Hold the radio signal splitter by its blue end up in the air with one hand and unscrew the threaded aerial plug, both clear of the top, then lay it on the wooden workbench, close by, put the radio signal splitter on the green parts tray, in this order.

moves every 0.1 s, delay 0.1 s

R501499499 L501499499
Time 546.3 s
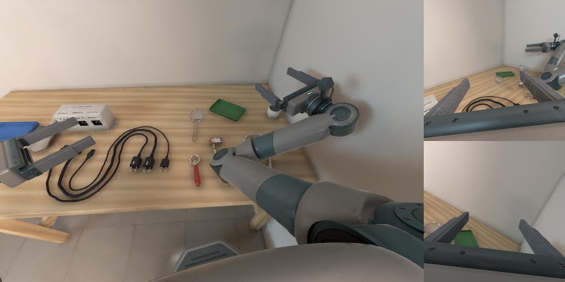C551 R560573384458507591588480542128e518616317 L413579325566507575575488435128e380634214

R501498499 L501497499
R501493499e499494500 L501493499e500494501
R502487499e499488499 L501487499e500488501
R502479499e500480499 L501479499e501480501
R502473499e500474500 L502473499e499474501
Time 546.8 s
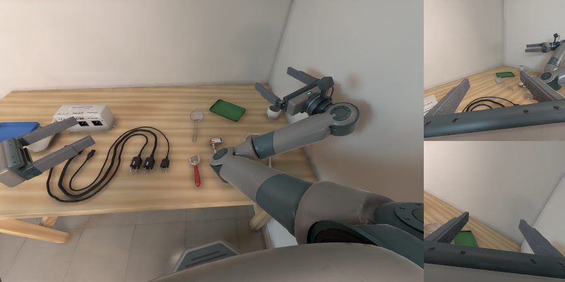C551 R559573384458507591588480542128e518615317 L413579324566507575575488435128e380633214

R502467499e501470503 L502466499e497469503
R501465499e500468503 L502465499e496468503
R501467499e500469502 L501466499e497469503
R501469499e500471500 L501469499e499470502
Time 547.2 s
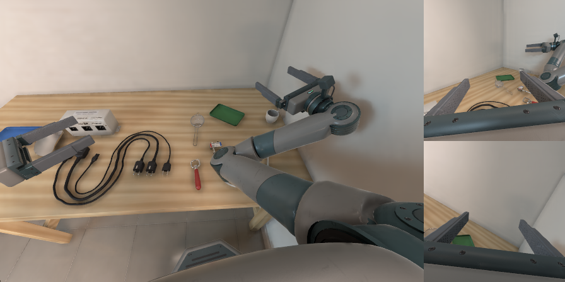C551 R560572384459507591588480542128e519615318 L413578325566507575575488435128e379633215

R502470499e500471500 L501469499e500471502
R502470499e500471500 L501469499e500471502
R502471499e499472499 L501470499e500471502
R501471499e499472499 L502470499e500471501
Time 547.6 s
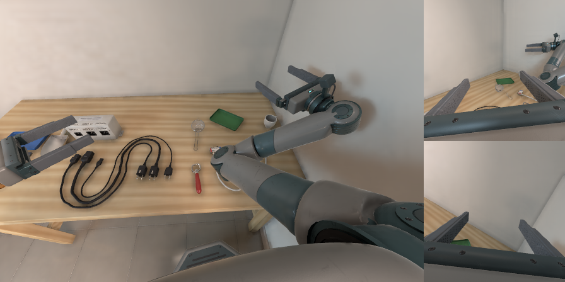C551 R560571384459507591588479542128e519615318 L413578324566507575575488435128e379633215

R501471499e499471499 L502470500e500471501
R501470499e499471499 L502470499e500471501
R501471499e499471499 L501470499e500471501
R502470499e499471499 L501470499e500471502
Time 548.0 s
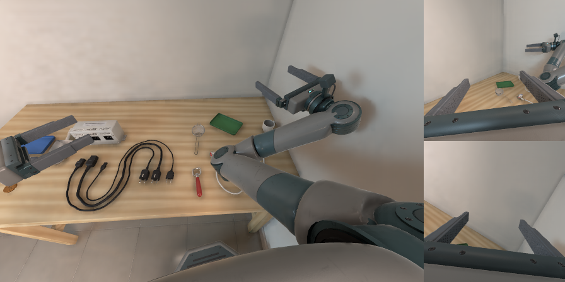C551 R560572384458507591588479542128e519615318 L413578325566507575575488435128e379633215

R502471499e499471499 L501470499e500471501
R502470499e499471499 L501470499e500471502
R502471499e499471499 L502470499e500471501
R501472499e499472498 L502472499e501472501
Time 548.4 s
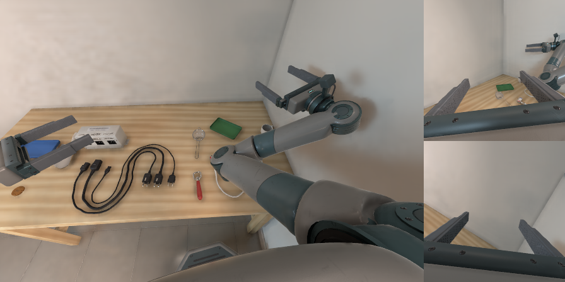C551 R560572384459507591588479542128e519615318 L413578324566507575575488435128e379633215

R501476499e498474496 L502475499e503474499
R501482499e497480495 L501481499e504479499
hold
hold
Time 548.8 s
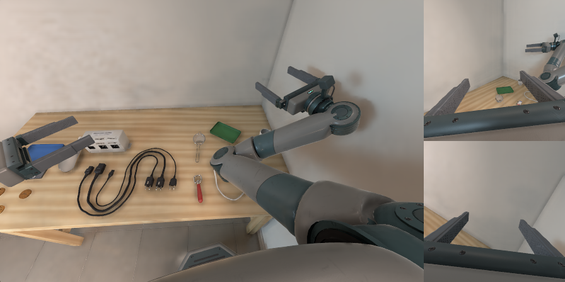C551 R559573384458507591588479542128e519615317 L413579324566507575575488435128e380633214

hold
hold
hold
R502498499 L502498499
R503497500501500499500
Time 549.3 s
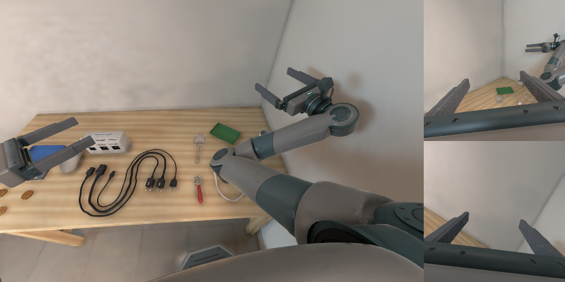C551 R559573384458507591588479542128e518616317 L413579324566507575575488435128e380633214

R503497502502501497500e505506496
R504496504503501495500e509511494
R503496506504501493500e513516491
R503496507505501491500e517520489
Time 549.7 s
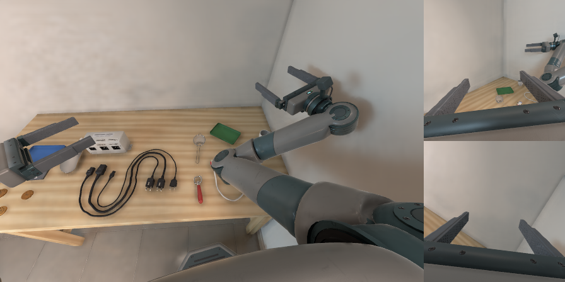C551 R560573385459507591588476541128e520617316 L413579324566507575575488435128e380634214

R500495508506500490500e521523487
R498496509506500488500e525527483
R493496510507499487500e528529480
R488498511508498485500e532532476
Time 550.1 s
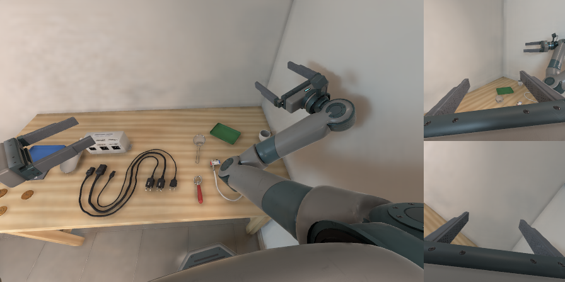C551 R560572388460507592584464539128e526624313 L413579324566507575575488435128e380634214

R481501510509496484500e535534472
R473506509509494484500e539535468
R465512507509492484500e542535463
R456519504508490484500e545535459
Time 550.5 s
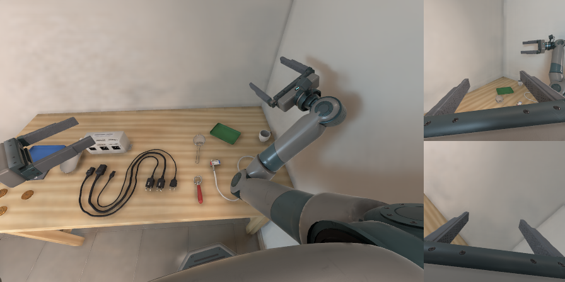C551 R553572391458506591575446538128e536634305 L413579324566507575575488435128e380633214

R447527499507488485500e547533455
R439537493506486486500e550531451
R433548486505484487500e552529447
R428559477503482489500e554525443
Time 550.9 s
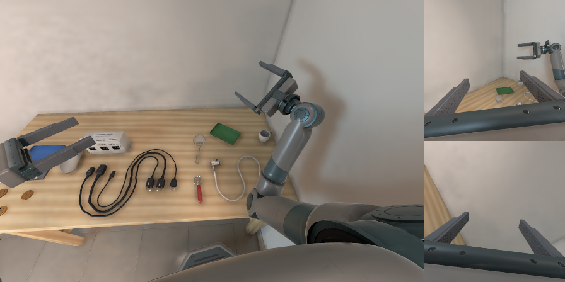C551 R537581392449507585560432542128e550644292 L413580325566507575575488435128e380634214

R425569466502481490500e555521441
R425578455499480493500e556516439
R426585443497479494500e557511439
R430589432495480497500e556506439
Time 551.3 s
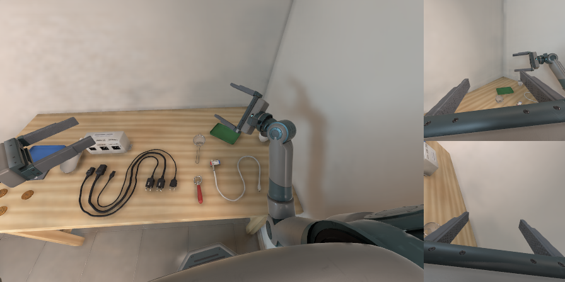C551 R513602382434513574543426551128e566652274 L413580325566507575575488435128e380634214

R439588425492482500500e551502438
R452579424490487505500e540500437
R469564433487495510500e526499436
R489544449484504517500e508499435
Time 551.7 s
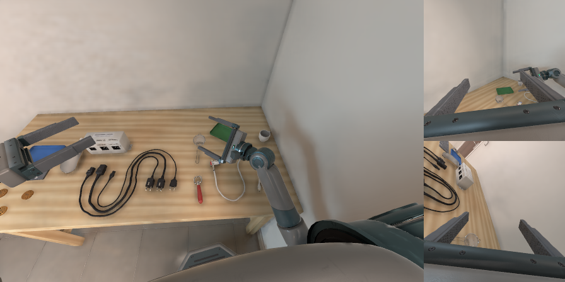C551 R495628361423517561534430563128e581654255 L413580325566507575575488435128e380634214

R510525471482514523500e490499434
R529511489481521527500e475499436
R542505500481525527500e468497440
R549504503482526526500e465495444
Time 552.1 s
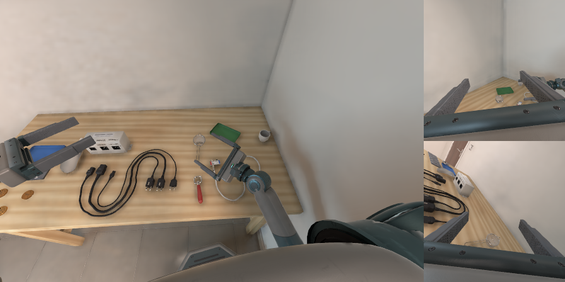C551 R497637352428512569557454568128e581653234 L413579325566507575575488435128e380634215

R550505501485525524500e466493449
R549506499487523521500e468492454
R545507497489520519500e471491460
R540507496491517515500e474491467
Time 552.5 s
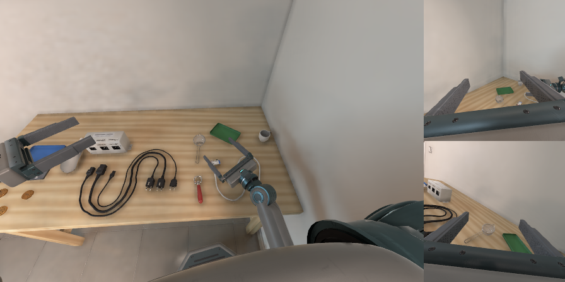C551 R512639352445509583581482555128e572652218 L413580325566507575575488435128e380634215

R534507495493514512500e478492473
R527505495495511509500e483494479
R519504496497508507500e488495485
Re492497492
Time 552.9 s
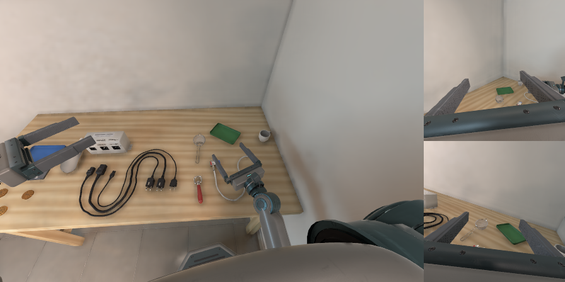C551 R522641351457509590590497544128e565649209 L413580325566507575575488435128e380634215

hold
hold
hold
hold
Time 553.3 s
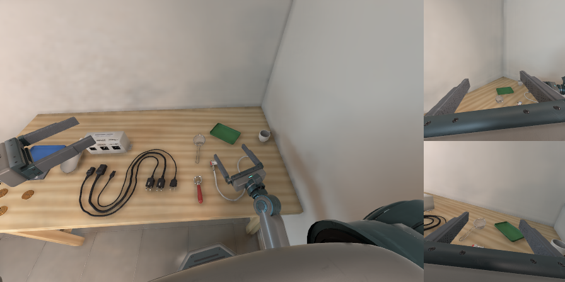C551 R523641351459509591591500541128e563648207 L413580325566507575575488435128e380634215

hold
R502499499
R502498498
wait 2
R502499499
hold
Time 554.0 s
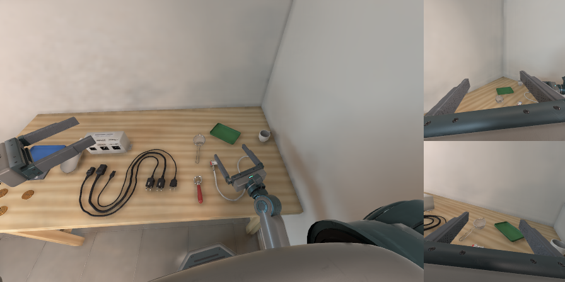C551 R524641351459509591591500541128e563648206 L413580325566507575575488435128e380634215

hold
R501499499500500500460 L510505502500501501460
R501500499500500500460 L520513506499502503460
R501500499500500500460 L535524512499504504460
R502500500500500500460 L546532516498506506460
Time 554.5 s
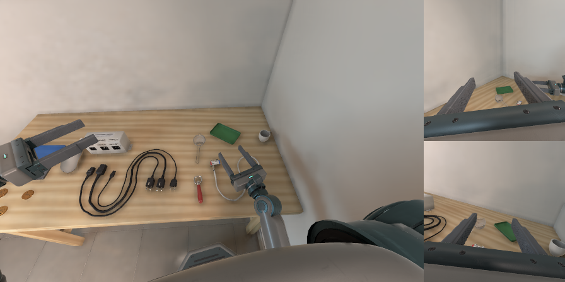C551 R524641351459509591591500541075e563648206 L416582326567508574574489434088e381634215

R502499500500500500470 L554538519498507507468
L556541520497507508500
L558542520497507508500e522513524
L557543520497507508500
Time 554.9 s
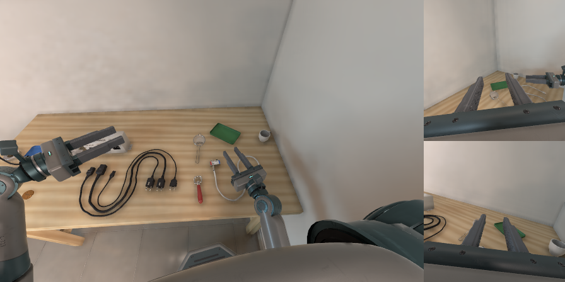C551 R524641351459509591591500541044e563648206 L432594332571515569570492429056e385637220

L558543520497508508500
L557543520497508508500
L558543520497508508500
L557543520497508508500
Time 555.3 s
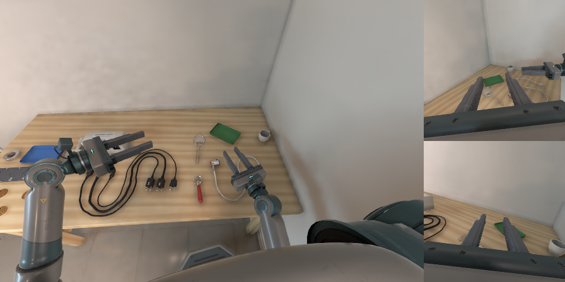C551 R524641351459509591591500541044e563648206 L449607339575522562565496424056e393641228

L557544520497508509500e528509530
L556544520496508509500e529508532
L556544520496508509500
L556544520496509509500
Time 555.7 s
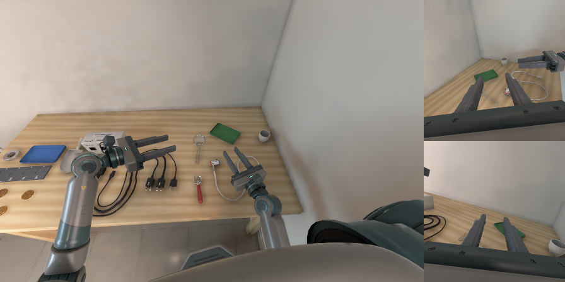C551 R524641350459509591591500541044e563648206 L466621346578531555558498418056e401644237

L555545519497509510500
R501500499500501500500 L555545519497509510500
L554545518496510510500
L553546518496510511500e531496537
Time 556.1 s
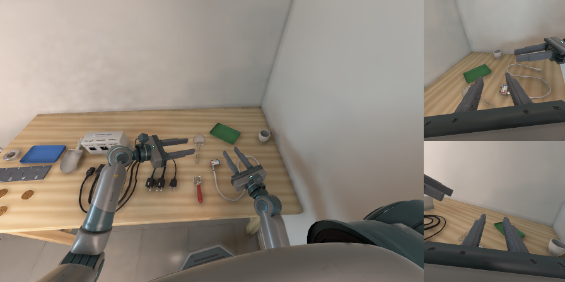C551 R524641350460509591591500540044e562648206 L483635352579541546550500413056e409645247

L552547517496511512500e532494539
L552549517496512512500
L551551515495513514500
L547551514495514515500
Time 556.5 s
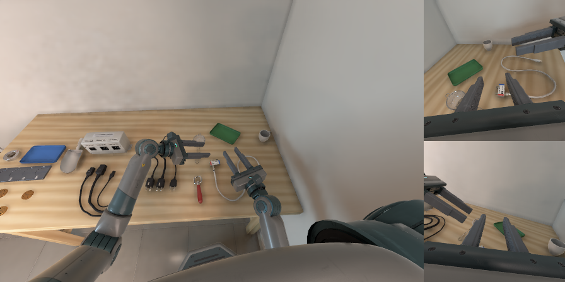C551 R524641350460509591592500540044e562648206 L499651358579552534538502408056e419644258

L539546511495514515500
L529540507495513514500
L518530503496510511500
L511521501497507508500
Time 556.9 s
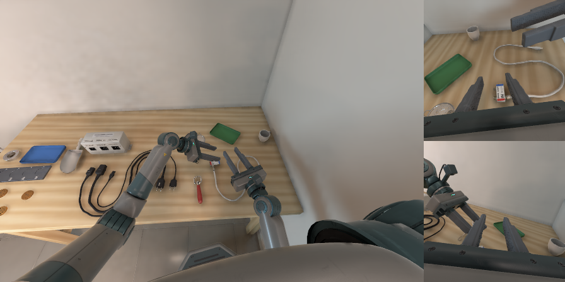C551 R524641350460509591592500540044e561648205 L511665362574565519524501403056e427639272

L505512499499504505500
L502505499499502503500
L500501499
hold
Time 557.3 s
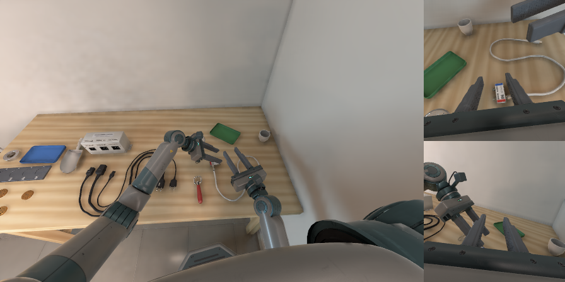C551 R524641350460509591592500540044e562648205 L513669362571569514519500402056e429636277

hold
L500499499
hold
R499499499
L500498498
hold
R499499499
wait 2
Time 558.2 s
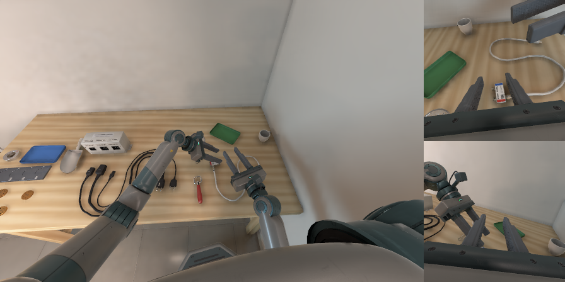C551 R524641350460509591592500540044e561648205 L513669362571569514519500402056e429636277

L502505497500500500494e505503496
L503512495
L506520494
L508524495501499500500
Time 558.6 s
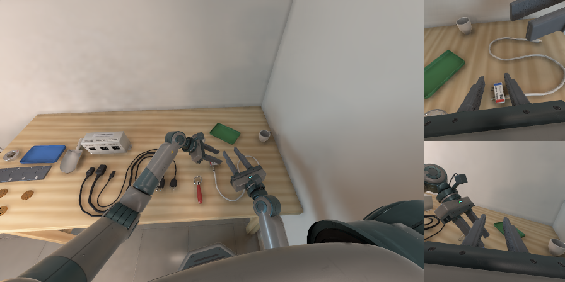C551 R523641350460509591592500540044e561648205 L514672361571569514519500402050e430637276

R500499499 L509524496
L509521497
L508515499
L506510500
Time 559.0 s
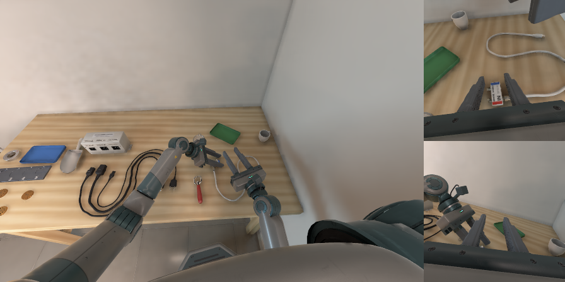C551 R523641350460509591592500540044e561648205 L517679360571569514520500402050e433638274

hold
L501502499
hold
L500500499500500500460
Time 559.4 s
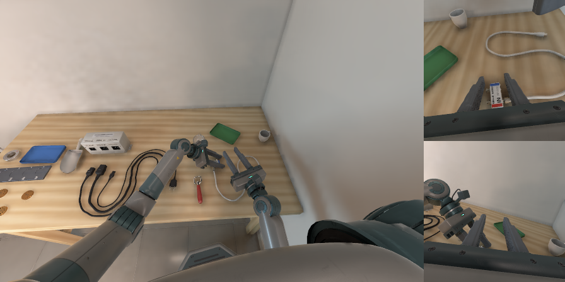C551 R523641350460509591592500540044e561648205 L518681360571569515520500402050e434639274

L500500499500500500460
L500499499500500500467
L500499499
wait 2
L500492499
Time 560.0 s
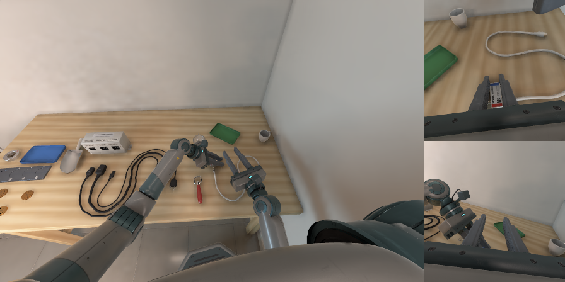C551 R523641350460509591592500540044e561648205 L518681360570569515520500402024e434639274

L500484499
L501471500
L502461502499499501500e500494510
L506451505498498502500
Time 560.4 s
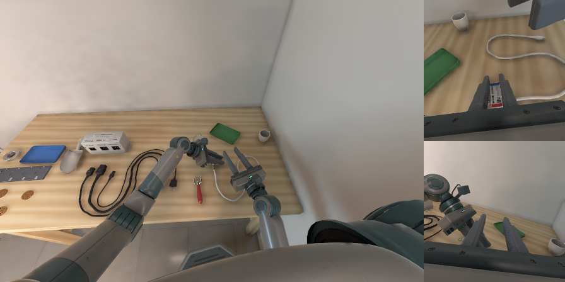C551 R523641350460509591592500540044e561648205 L518676360570569515520500402024e433638274

L510445509497496503500
L517446514495493505500
L521452519493490507500
L523464520492488508500
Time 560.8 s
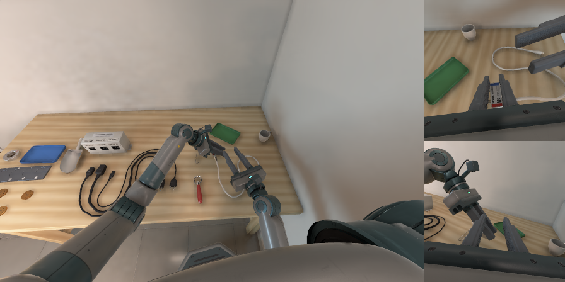C551 R523641350460509591592500540044e561648205 L521660364567572516525498403024e435634280

L521477519492488508500e531477528
L516488515494489507500
L511494510496492505500
L506497505497495504500
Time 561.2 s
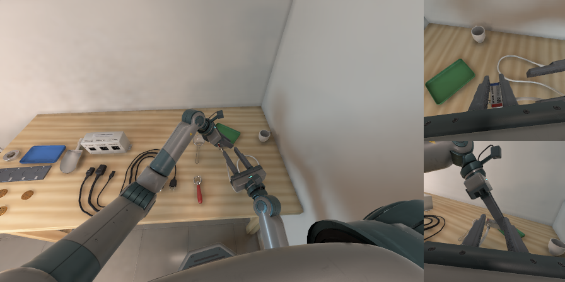C551 R523641350460509591592500540044e561648205 L527653370559579517537492407024e443627290

hold
hold
hold
hold
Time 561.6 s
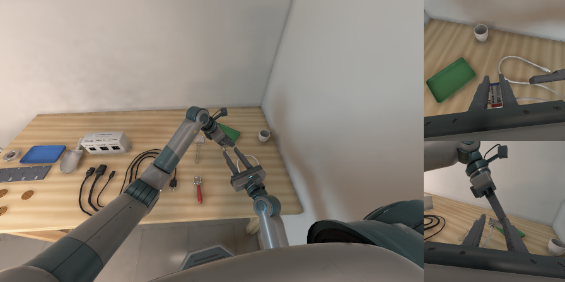C551 R523641350460509591592500540044e561648205 L529653371556581517540491409024e446625292

R498505501501500499482
R497511504501500498475
R494517508503499494500
R493520512505499489500
R492520514507498485500
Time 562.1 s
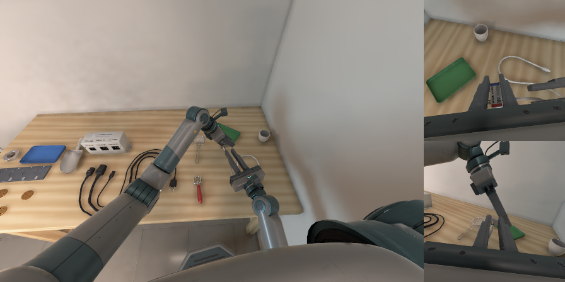C551 R523644352460509591592498540019e562648207 L529653371556581517540491409024e446625292

R492516515508498483500
R492511514508498483500
R493507514507499484500
R493504513505499487500
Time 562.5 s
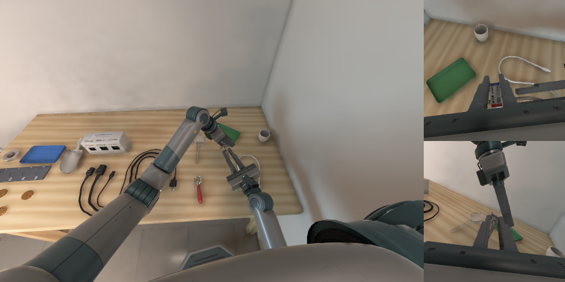C551 R520649356460508591589480541019e567650212 L529653371556581517540492409024e446625292

R493502512504499490500
R494502510
R496501508e500503512
R498500505501500498500e501502508
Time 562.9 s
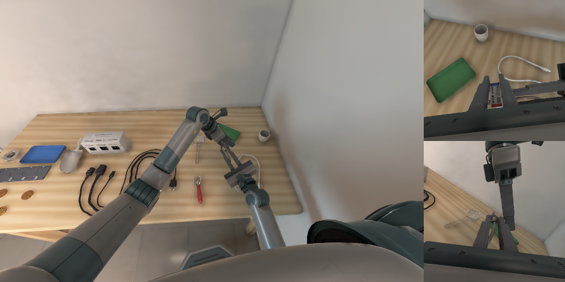C551 R518651360460508591585467540019e566652216 L529653371556581517540492409024e446625292

hold
R499499500
R499499499501500497481
R499499499508498481500
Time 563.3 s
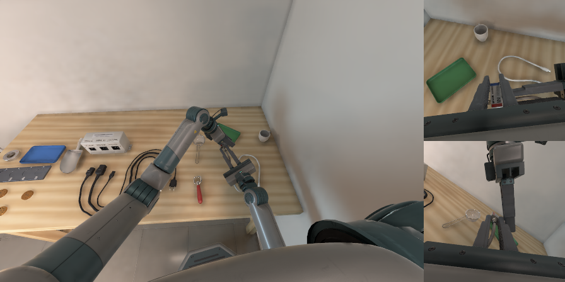C551 R518651362460508591585465540019e567652218 L529653371556581517540492409024e446625291

R499499499516497463500
R499499499523495448500
R499498499526494441500
R500498499527494438500 L500499499
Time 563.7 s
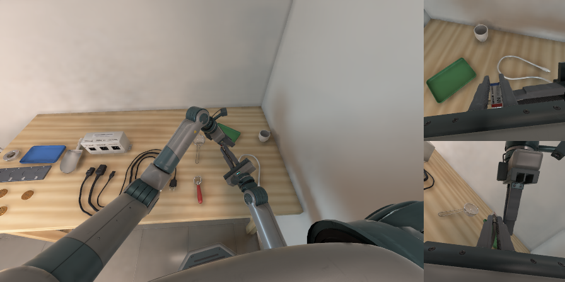C551 R518651362461509591569438536011e570652219 L529653371557581517540491409024e446625291

R499498499525494441500e528499513
R499498499519496457500
R499498499510498478510
R499498499496500510508
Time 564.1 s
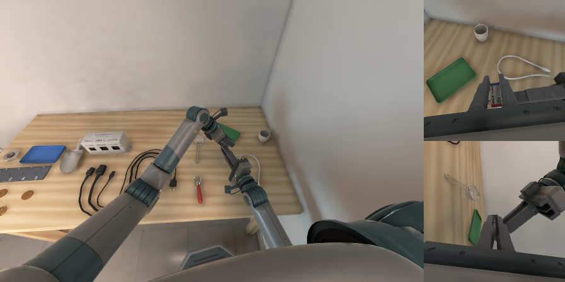C551 R518651362461509592516403516011e577652222 L529653371556581517540491409024e446625292

R499498499484503538500
R499498499476504558500
R499498499472506567500
R499499499471506570500e470501492
